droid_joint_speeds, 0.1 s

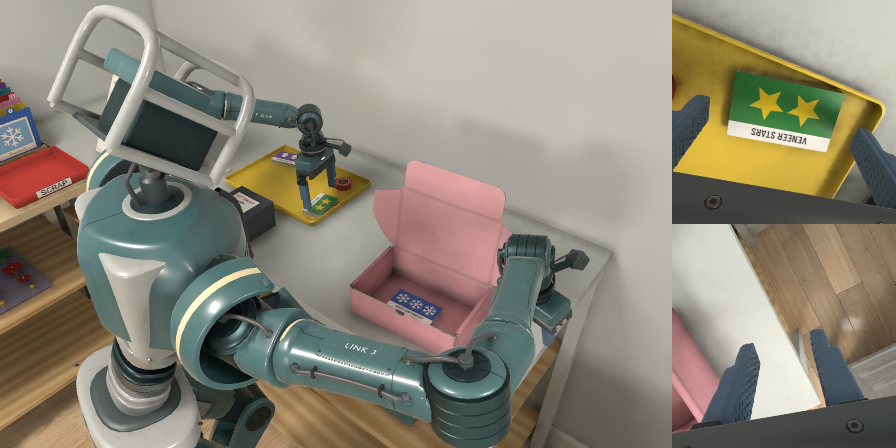R joints 120 65 -122 101 -90 67 35, 514 -362 141, 33 -1 -94, 1 -100 1, 40. L joints 97 56 -110 87 -81 72 -36, 511 327 47, 4 -10 -99, -91 -42 1, 110. Torso joints 328. Base. Camera -138 -747 882, 44 67 -60, 83 -56 -2

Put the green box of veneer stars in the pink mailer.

[0.00, 0.00, 0.00, 0.01, 0.00, 0.00, 0.00, 0.63, -0.14, -0.01, -0.03, -0.02, -0.06, -0.15, -0.01, 0.00, 0.000, 0.000, 0.000, 0.00]
